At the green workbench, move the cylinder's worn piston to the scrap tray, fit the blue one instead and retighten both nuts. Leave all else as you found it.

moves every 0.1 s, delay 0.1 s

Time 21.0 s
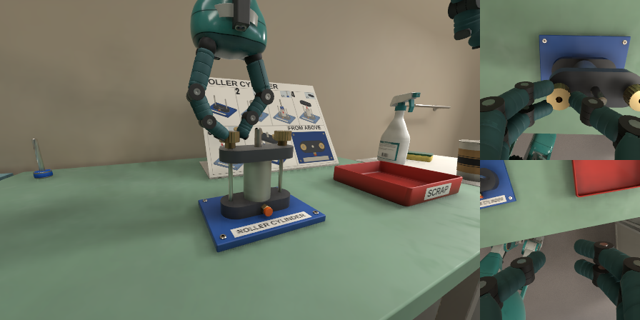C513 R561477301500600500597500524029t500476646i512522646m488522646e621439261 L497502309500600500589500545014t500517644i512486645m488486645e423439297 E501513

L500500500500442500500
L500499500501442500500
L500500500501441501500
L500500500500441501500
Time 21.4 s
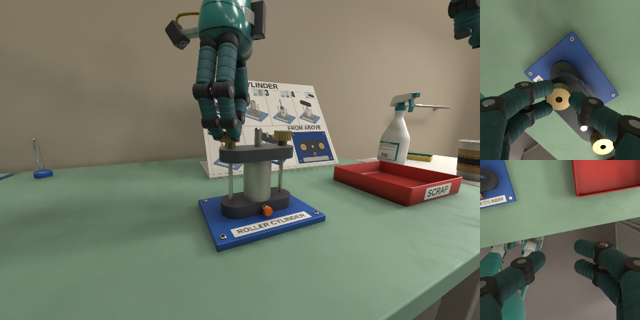C513 R561477301500600500597500524029t500476646i512522646m488522646e621439261 L497502310500600500512500599015t500517644i512486645m488486645e424433295 E501513

L500500500500442500500e505486494
L500500500500442500500
L501500500501445500500
L501500500501466500500
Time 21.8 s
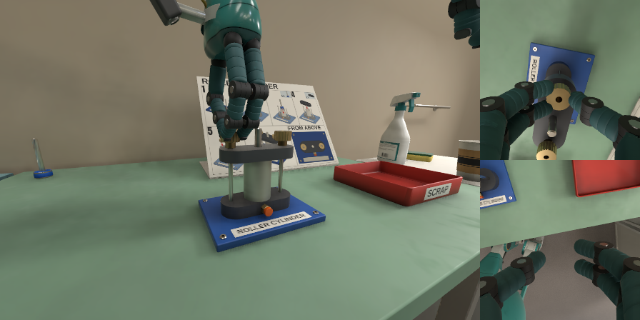C513 R561477301500600500597500524029t500476646i512522646m488522646e621439261 L497502310500600500432500573015t500517644i512486645m488486645e426427292 E501513

L501500500500488500500
hold
hold
L501499500t500490497i500507498m500507498
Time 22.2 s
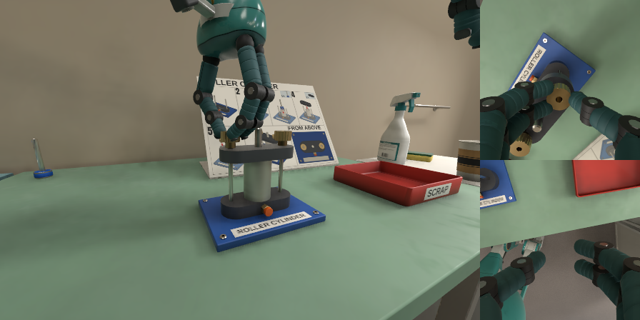C513 R561477301500600500597500524029t500476646i512522646m488522646e621439261 L497502309500600500418500558015t500517644i512486645m488486645e426427292 E501513

L501498500500503500500t500499500i500501500m500501500
L501497500500517500500t500501500i500499500m500499500
L500497500500534500500t500502500i500498500m500497500
L500497501500547500500t500501499
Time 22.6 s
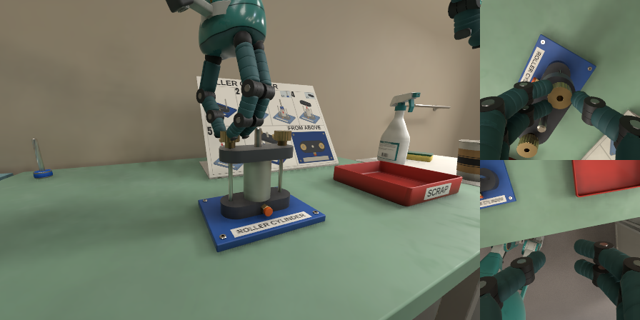C513 R561477301500600500597500524029t500476646i512522646m488522646e621439261 L497501309500600500436500577019t500520645i512484646m488484646e425428293 E501513

L500498500500556500500t500500499e497509504
L500499500499559500500
L500500500499560500500t500499500
L500501501500560499500t500500501i500497500m500498500
